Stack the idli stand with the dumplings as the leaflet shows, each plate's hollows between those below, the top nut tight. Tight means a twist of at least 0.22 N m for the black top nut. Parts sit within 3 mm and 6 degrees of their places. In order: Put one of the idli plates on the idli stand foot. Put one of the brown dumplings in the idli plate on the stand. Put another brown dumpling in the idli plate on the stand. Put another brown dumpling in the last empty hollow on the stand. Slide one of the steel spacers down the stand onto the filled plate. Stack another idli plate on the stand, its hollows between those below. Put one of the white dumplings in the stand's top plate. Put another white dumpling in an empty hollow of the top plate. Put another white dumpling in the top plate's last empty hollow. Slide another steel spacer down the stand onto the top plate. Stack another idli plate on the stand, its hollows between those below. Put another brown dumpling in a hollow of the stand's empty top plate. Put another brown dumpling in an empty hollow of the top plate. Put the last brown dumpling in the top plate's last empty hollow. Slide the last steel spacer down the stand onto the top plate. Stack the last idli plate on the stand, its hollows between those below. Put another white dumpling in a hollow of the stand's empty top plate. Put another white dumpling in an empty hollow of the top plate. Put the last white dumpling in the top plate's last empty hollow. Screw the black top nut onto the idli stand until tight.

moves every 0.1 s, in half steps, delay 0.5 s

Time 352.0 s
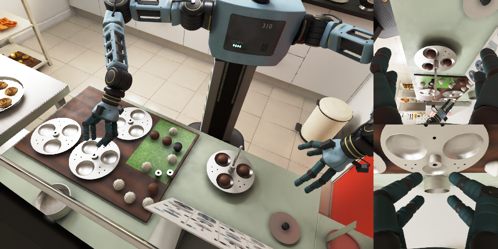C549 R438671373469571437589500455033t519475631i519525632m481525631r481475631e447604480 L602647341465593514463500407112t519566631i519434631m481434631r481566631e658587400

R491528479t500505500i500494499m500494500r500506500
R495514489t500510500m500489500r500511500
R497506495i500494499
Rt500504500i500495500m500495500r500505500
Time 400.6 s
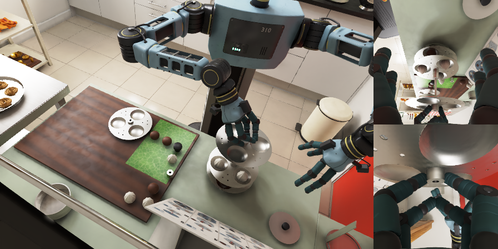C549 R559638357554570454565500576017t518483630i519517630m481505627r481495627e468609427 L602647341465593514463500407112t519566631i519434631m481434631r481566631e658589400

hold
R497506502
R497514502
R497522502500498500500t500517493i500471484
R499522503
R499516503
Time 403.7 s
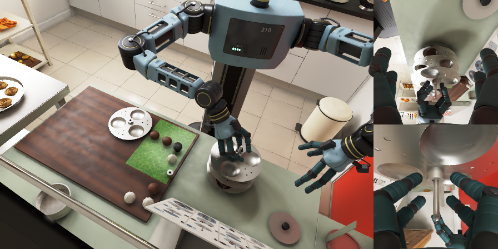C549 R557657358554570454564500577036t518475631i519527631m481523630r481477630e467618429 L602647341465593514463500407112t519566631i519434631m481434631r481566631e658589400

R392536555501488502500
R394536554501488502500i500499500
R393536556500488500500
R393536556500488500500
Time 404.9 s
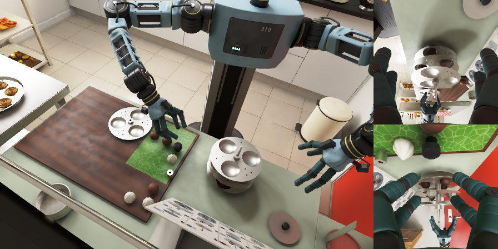C549 R504668386562570465549500587043t518470631i519530631m481530631r481470631e447609474 L602647341465593514463500407112t519566631i519434631m481434631r481566631e658589400

hold
hold
hold
hold
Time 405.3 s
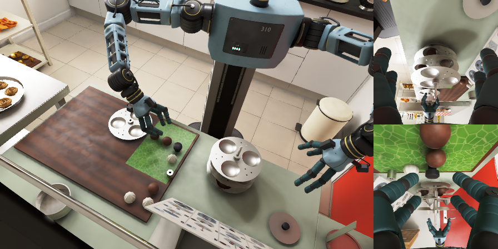C549 R492672392564570468545500589043t518470631i519530631m481530631r481470631e447606481 L602647341465593514463500407112t519566631i519434631m481434631r481566631e658589400

R503500501
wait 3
R514512496
R527528489
R538542485
R542548484
R536540488
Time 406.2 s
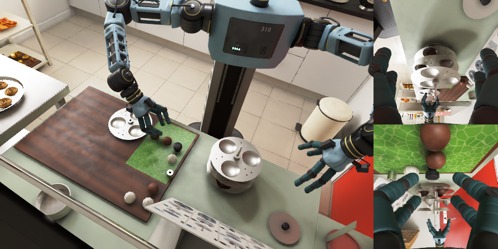C549 R492672392563571468545500589043t518470631i519530631m481530631r481470631e447606481 L602647341465593514463500407112t519566631i519434631m481434631r481566631e658589400

R526528492t500506500i500494500m500494500r500506500
R514516496t500502500i500497500m500497500r500503500
R509508499t500503499i500495499m500495499r500505499
Rt500505500i500495500m500495500r500505500
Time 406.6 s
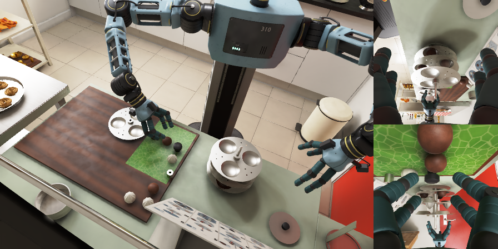C549 R495676390563570468545500589043t518470631i519530631m481530631r481470631e447608478 L602647341465593514463500407112t519566631i519434631m481434631r481566631e658589400

Rt500505500i500495500
R501500502m500496500r500504500
Rt500498500i500501500m500496500r500504500
Rt500503499i500495499m500497499r500503499
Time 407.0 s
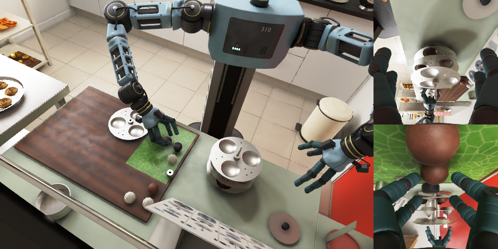C549 R500683388564570468545500589037t518474631i519527631m481527631r481473631e447612473 L602647341465593514463500407112t519566631i519434631m481434631r481566631e658589400

R501494502
R503472501m500498499r500502499
R506446498i500495499
R522422493500506500500
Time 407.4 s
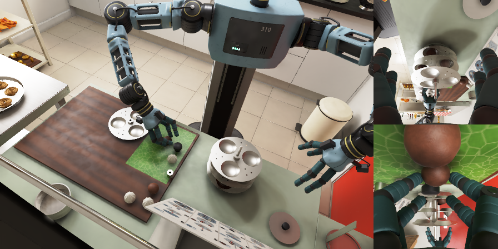C549 R501683388563571468545500589032t518476631i519524631m481522631r481478631e447612473 L602647341465593514463500407112t519566631i519434631m481434631r481566631e658589400

R543410486500510500500
R570416475500516500500
R589430467500518500500
R603446463500518500500
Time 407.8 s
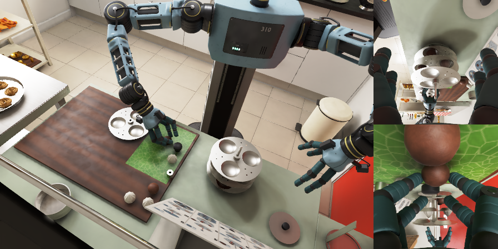C549 R501682388563571468545500589031t518476631i519524631m481519630r481481630e447612473 L602647341465593514463500407112t519566631i519434631m481434631r481566631e658589400

R607454462499518498500e511516423
R609456461499520498500e514512416
R609456461499520498500e522510406
R609456461499520498500e534510396
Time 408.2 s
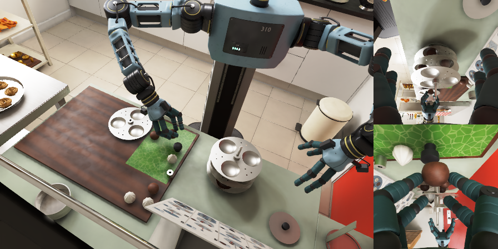C549 R507668386561571465550500587030t518477631i519523631m481519630r481481630e447609474 L602647341465593514463500407112t519566631i519434631m481434631r481566631e658589400

R609460461499520498500
R604476462500520500500
R597494465500518500500
R567518477
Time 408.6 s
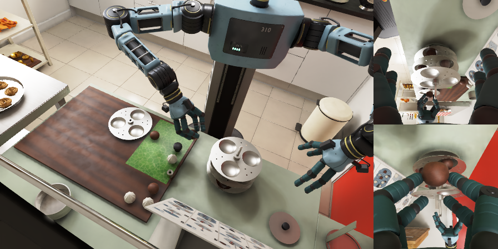C549 R525659378557571458560500580030t518477631i519523631m481519630r481481630e448612462 L602647341465593514463500407112t519566631i519434631m481434631r481566631e658589400

R535532491499506498500
R510528501
hold
hold
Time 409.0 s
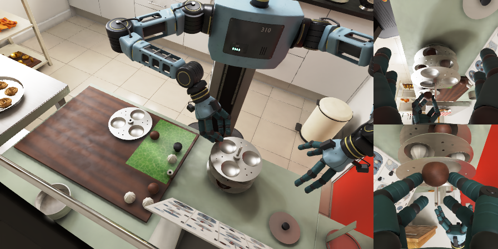C549 R544652371551571452569500573030t518477631i519523631m481519630r481481630e455614444 L602647341465593514463500407112t519566631i519434631m481434631r481566631e658589400

hold
hold
hold
R499500503
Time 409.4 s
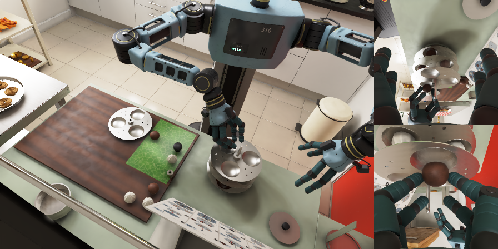C549 R553656367549571449572500569030t518477631i519523631m481519630r481481630e461617436 L602647341465593514463500407112t519566631i519434631m481434631r481566631e658589400

R498500504
hold
R498500501
hold
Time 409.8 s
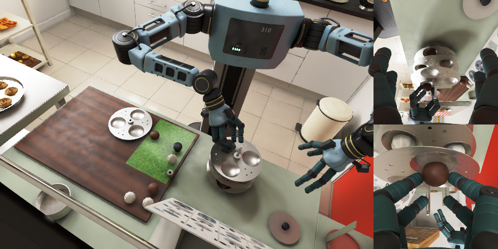C549 R553657367549571449572500569030t518477631i519523631m481519630r481481630e461618436 L602647341465593514463500407112t519566631i519434631m481434631r481566631e658589400

hold
hold
R499500503
R499504503t500502500i500497499
R499506503t500501500i500499500
